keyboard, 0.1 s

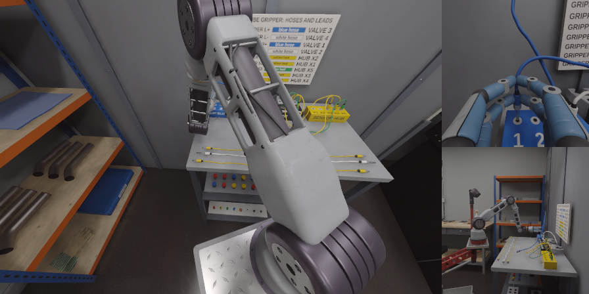R -71 380 730, 7 -4 100, 100 0 -7, 0, tips 18 -5 147, 18 8 146, -18 14 145, -18 -8 146. Camera 500, 0 74 68, 100 0 0

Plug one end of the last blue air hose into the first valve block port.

> f3
